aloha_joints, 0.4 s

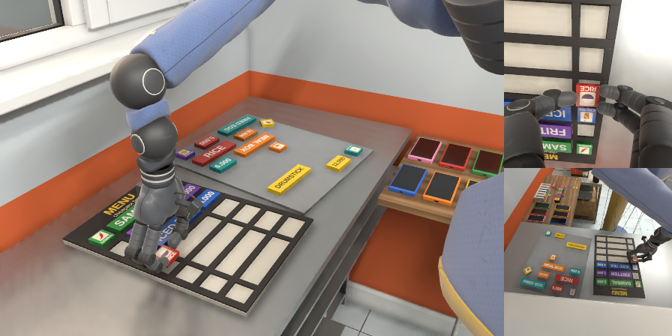R joints 50 90 -75 124 -70 -17 77, 431 -597 41, 1 -6 -100, 71 70 -4, 32, tips 0 -28 159, 15 26 160, -15 26 160. Torso joints 788. Base. Camera 494 177 661, -26 -83 -49, -95 30 0
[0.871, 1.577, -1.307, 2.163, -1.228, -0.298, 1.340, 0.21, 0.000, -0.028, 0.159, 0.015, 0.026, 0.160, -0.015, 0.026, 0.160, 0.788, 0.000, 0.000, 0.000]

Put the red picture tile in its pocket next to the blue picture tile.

[0.853, 1.574, -1.320, 2.154, -1.187, -0.317, 1.325, 0.11, 0.000, -0.023, 0.156, 0.015, 0.021, 0.159, -0.015, 0.021, 0.159, 0.788, 0.000, 0.000, 0.000]
